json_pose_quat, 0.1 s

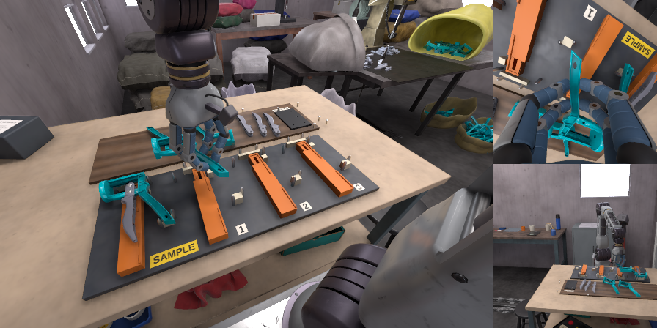R 643 128 99, 0 2 -100, -48 88 2, 9, tips 18 -13 146, 18 13 146, -18 12 146, -18 -12 146. Base. Head -22 42. Camera 327 159 359, 69 -27 -68, -37 -93 0
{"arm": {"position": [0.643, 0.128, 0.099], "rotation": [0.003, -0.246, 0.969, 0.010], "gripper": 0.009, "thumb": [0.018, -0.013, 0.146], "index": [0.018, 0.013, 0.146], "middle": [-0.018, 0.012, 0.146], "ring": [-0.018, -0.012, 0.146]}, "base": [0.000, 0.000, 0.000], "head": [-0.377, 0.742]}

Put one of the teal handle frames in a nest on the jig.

{"arm": {"position": [0.617, 0.103, 0.083], "rotation": [-0.001, -0.255, 0.967, -0.003], "gripper": 0.000, "thumb": [0.018, 0.000, 0.141], "index": [0.018, -0.007, 0.138], "middle": [-0.018, -0.007, 0.138], "ring": [-0.018, 0.007, 0.138]}}
